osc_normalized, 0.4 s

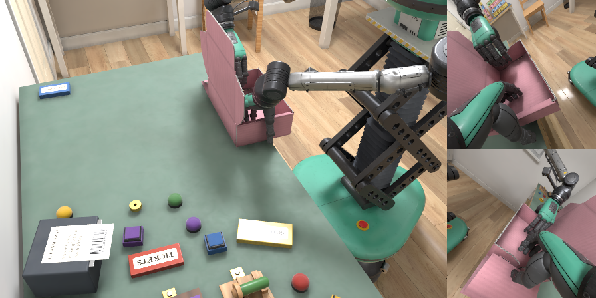R 501 -103 853, 0 6 -100, 2 100 6, 43, tips 16 18 124, 21 75 125, 4 76 125, -12 77 122, -28 79 110. L 515 91 822, -6 9 -99, -8 99 9, 84, tips 15 3 124, 21 -96 125, 4 -96 125, -13 -97 122, -27 -97 106. Base. Camera 886 799 1482, -26 -69 -68, -93 36 0

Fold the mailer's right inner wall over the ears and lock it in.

[-0.004, -0.005, 0.003, 0.038, -0.007, -0.005, -0.06, 0.000, -0.021, 0.000, 0.000, 0.014, 0.000, 0.000, 0.015, 0.000, 0.000, 0.014, 0.000, 0.000, 0.014, 0.000, 0.000, 0.000, 0.000, 0.000, 0.000, 0.000, -0.93, 0.000, 0.000, 0.000, 0.000, 0.000, 0.000, 0.000, 0.000, 0.000, 0.000, 0.000, 0.000, 0.000, 0.000, 0.000, 0.000, 0.000, 0.000]
